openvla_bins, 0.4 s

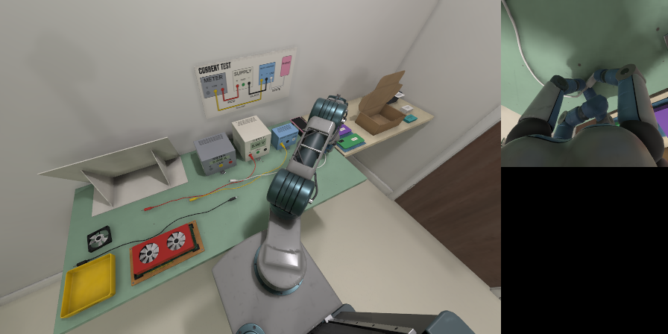R 399 -81 975, 5 68 73, 86 -40 31, 1, tips 0 -10 157, 35 0 157, 0 10 158, 24 0 98. Base. Head -28 51. Camera 737, 0 -62 -78

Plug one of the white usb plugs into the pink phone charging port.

128 117 115 128 128 128 0 128 123 131 128 128 128 128 130 128 128 128 128 128 128 128 128 128
